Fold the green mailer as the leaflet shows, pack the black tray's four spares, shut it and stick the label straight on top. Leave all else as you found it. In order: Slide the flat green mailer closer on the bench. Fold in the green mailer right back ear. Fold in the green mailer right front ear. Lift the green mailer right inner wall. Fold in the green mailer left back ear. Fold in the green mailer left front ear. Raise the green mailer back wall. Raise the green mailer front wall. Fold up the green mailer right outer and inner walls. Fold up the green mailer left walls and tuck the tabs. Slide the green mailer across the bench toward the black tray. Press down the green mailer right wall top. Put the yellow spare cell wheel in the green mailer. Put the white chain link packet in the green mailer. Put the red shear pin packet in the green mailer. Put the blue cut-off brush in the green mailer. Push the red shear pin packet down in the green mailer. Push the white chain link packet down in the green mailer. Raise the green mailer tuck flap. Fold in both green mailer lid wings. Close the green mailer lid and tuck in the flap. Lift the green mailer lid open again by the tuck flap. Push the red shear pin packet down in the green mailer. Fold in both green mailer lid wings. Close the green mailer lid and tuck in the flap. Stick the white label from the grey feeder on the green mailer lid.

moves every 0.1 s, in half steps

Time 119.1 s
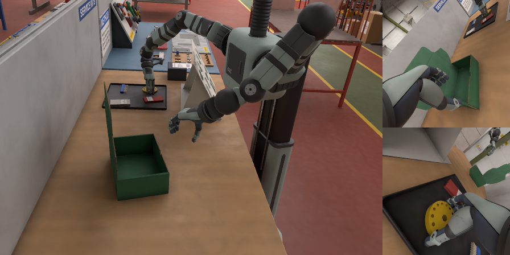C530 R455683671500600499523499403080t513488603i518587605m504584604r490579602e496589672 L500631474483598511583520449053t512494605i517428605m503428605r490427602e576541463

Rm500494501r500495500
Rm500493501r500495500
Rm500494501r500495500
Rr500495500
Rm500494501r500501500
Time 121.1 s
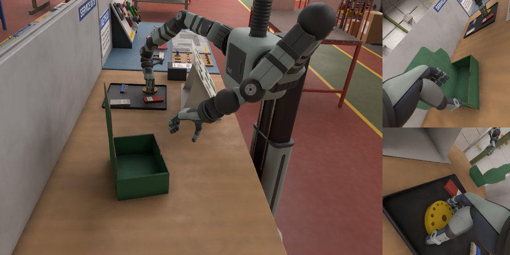C530 R455683672500600499523500403077t513492603i518583606m504580605r489577602e496589672 L500631474483598511583520449053t512494605i517428605m503428605r490427602e576541463

Rm500490501
R504494498m500489500r500496500
R504474498
R504456498m500487499
R504450498
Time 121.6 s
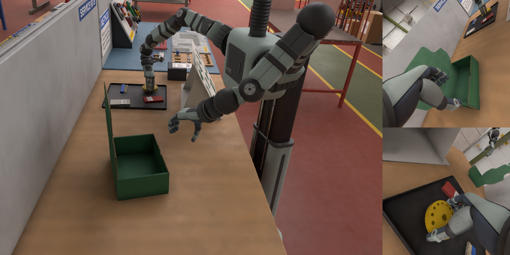C530 R455680672500600500523500403073t513495604i518581606m503581605r489577602e497585673 L500631474483598511583520449053t512494605i517428605m503428605r490427602e576541463

R504460498
hold
R502494498
R502498500
hold
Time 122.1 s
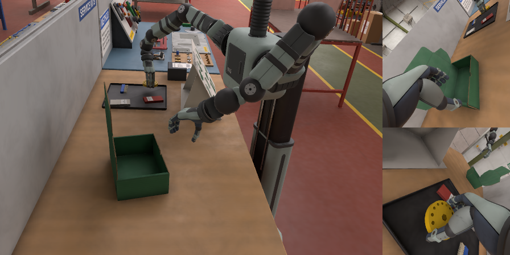C530 R455673672500600500523500403073t513494604i518581606m503581605r489577602e498582673 L500631474483598511583520449053t512494605i517428605m503428605r490427602e576541463

R502484498
R502456498e502464492
R502432492
R505416482t498522501i499494501
R505426458500504500500
